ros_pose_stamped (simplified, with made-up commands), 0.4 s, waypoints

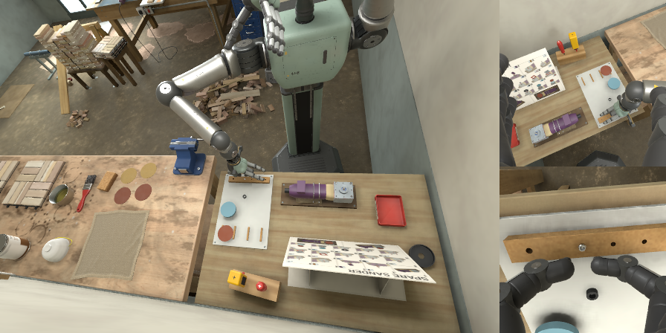R 396 -364 47, 1 3 -100, 18 98 3, 14, tips 0 -17 129, 23 102 129, 0 15 131, -23 100 131. L 388 -188 708, 69 -38 -61, -58 -80 -15, 126, tips 0 76 145, 23 -74 147, 0 -74 147, -23 -74 147. Base. Camera 957 -144 1087, -50 -15 -85, 6 98 -21
right_pose: {position: {x: 0.3957, y: -0.3637, z: 0.0473}, orientation: {x: 0.089, y: 0.996, z: 0.016, w: 0.002}}
right_gripper: {position: 0.0136}
right_thumb: {thumb_x: 0.0000, thumb_y: -0.0167, thumb_z: 0.1291}
right_index: {index_x: 0.0230, index_y: 0.1024, index_z: 0.1291}
right_middle: {middle_x: 0.0000, middle_y: 0.0147, middle_z: 0.1307}
right_ring: {ring_x: -0.0230, ring_y: 0.1001, ring_z: 0.1314}
left_pose: {position: {x: 0.3877, y: -0.1880, z: 0.7077}, orientation: {x: 0.843, y: -0.308, z: 0.436, w: 0.069}}
left_gripper: {position: 0.1261}
left_thumb: {thumb_x: 0.0000, thumb_y: 0.0757, thumb_z: 0.1449}
left_index: {index_x: 0.0230, index_y: -0.0740, index_z: 0.1466}
left_middle: {middle_x: 0.0000, middle_y: -0.0740, middle_z: 0.1466}
left_ring: {ring_x: -0.0230, ring_y: -0.0740, ring_z: 0.1465}
base: {forward: 0.0000, left: 0.0000, turn_left: 0.000}

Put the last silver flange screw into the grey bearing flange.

right_pose: {position: {x: 0.3991, y: -0.3633, z: 0.0149}, orientation: {x: 0.092, y: 0.996, z: 0.015, w: -0.002}}
right_thumb: {thumb_x: 0.0000, thumb_y: -0.0165, thumb_z: 0.1291}
right_index: {index_x: 0.0230, index_y: 0.1020, index_z: 0.1294}
right_middle: {middle_x: 0.0000, middle_y: 0.0148, middle_z: 0.1307}
right_ring: {ring_x: -0.0230, ring_y: 0.1031, ring_z: 0.1286}
left_pose: {position: {x: 0.3883, y: -0.1878, z: 0.7076}, orientation: {x: 0.843, y: -0.308, z: 0.437, w: 0.069}}
base: {forward: 0.0001, left: 0.0000, turn_left: 0.000}
